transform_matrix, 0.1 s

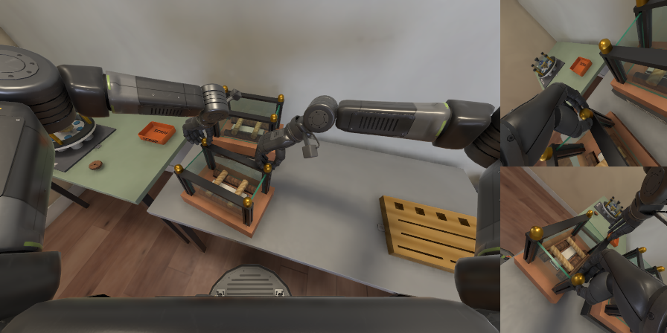R 420 -61 215, 0 -1 -100, 19 98 0, 14, tips 14 32 123, 21 66 125, 4 56 124, -13 58 122, -28 59 109. L 536 162 216, 0 1 -100, -64 -77 0, 18, tips 16 -31 124, 21 -64 125, 4 -64 125, -13 -59 122, -28 -62 109. Base. Head 0 51. Camera 70 -1 651, 62 0 -79, 0 -100 0
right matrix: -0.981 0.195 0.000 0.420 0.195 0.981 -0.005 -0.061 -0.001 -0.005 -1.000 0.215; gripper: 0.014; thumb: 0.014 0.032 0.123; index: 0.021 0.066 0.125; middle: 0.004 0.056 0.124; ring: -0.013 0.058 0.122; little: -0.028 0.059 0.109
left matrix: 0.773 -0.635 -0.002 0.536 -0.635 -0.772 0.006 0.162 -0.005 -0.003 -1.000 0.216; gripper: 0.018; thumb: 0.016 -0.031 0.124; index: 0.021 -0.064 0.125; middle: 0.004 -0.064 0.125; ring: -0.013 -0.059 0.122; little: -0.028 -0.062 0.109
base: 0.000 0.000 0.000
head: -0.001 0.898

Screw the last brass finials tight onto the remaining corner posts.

right matrix: -0.886 0.464 -0.004 0.419 0.464 0.886 -0.005 -0.060 0.001 -0.006 -1.000 0.216; gripper: 0.000; thumb: 0.017 0.046 0.119; index: 0.021 0.056 0.122; middle: 0.004 0.054 0.123
left matrix: 0.555 -0.832 -0.002 0.536 -0.832 -0.555 -0.004 0.162 0.002 0.004 -1.000 0.217; gripper: 0.003; thumb: 0.017 -0.046 0.119; index: 0.021 -0.055 0.122; middle: 0.004 -0.060 0.124; little: -0.028 -0.061 0.109
head: 0.000 0.897
